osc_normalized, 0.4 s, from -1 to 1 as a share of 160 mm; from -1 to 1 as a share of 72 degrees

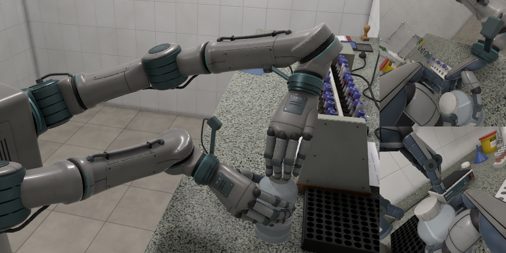R 614 305 97, 57 70 -44, 77 -63 0, 66, tips 16 6 123, 21 87 123, 4 87 123, -13 86 120, -28 81 107. L 606 309 173, 1 1 -100, -7 100 1, 53, tips 15 -13 122, 21 -82 123, 4 -82 123, -12 -83 120, -27 -83 106. Camera 818 -303 589, -49 73 -48, 83 56 0

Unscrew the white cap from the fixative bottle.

[0.000, 0.000, 0.000, 0.000, 0.000, 0.000, -0.09, 0.000, 0.000, 0.000, 0.000, 0.000, 0.000, 0.000, 0.000, 0.000, 0.000, 0.000, 0.000, 0.000, 0.000, 0.000, -0.001, 0.001, -0.085, 0.000, 0.000, 0.000, 0.16, 0.007, -0.059, -0.012, 0.000, 0.016, 0.000, 0.000, 0.016, -0.006, 0.000, 0.000, 0.000, 0.000, 0.000, 0.000]
